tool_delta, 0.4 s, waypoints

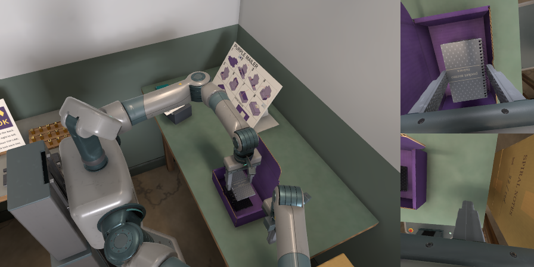R 230 973 416, 0 100 0, 36 0 -93, 0. L 146 1009 659, 0 100 0, -94 0 -35, 79. Base. Camera 1118, 0 74 68, 100 1 0

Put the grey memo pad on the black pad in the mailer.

R500500500500500500501 L500495577500500500490 B500500500
